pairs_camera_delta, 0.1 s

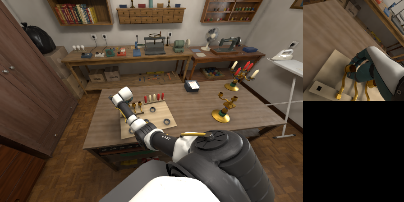R -203 30 854, 2 73 68, -26 -65 71, 19, tips 15 29 126, 21 64 127, 4 62 127, -10 40 66, -21 39 60. Base. Head -37 46. Camera 696, 0 -69 -72

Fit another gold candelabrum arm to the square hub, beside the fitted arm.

position x=+0 y=-15 z=-13 rotation rx=+0.2 ry=+0.0 rz=+0.1 grip=-15 thumb thumb_x=+1 thumb_y=+26 thumb_z=-8 index index_x=-1 index_y=-12 index_z=-3 middle middle_x=+1 middle_y=-10 middle_z=-4 ring ring_x=+0 ring_y=+0 ring_z=-1 little little_x=+1 little_y=-1 little_z=-1 | base forward=+0 left=+0 turn_left=+0.0 | head pan=+0.1 tilt=+0.0
